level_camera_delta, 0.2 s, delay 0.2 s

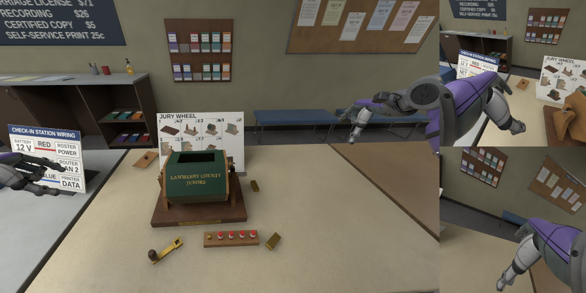R 428 241 449, -8 97 24, 24 -21 95, 72, tips 15 -12 123, 15 105 124, 6 44 74, -10 41 66. L -400 276 254, 49 81 32, 54 1 -84, 47, tips 15 -4 124, 15 -89 125, 6 -43 74, -10 -40 66. Base. Head -15 35. Camera 1348, 0 58 82, 100 0 0

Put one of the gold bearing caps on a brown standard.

R501500499500500500501t500500500i500501500m500500500r500500499 L501499499500500500499t500500500i500500500m500499500r500500500 B546469400
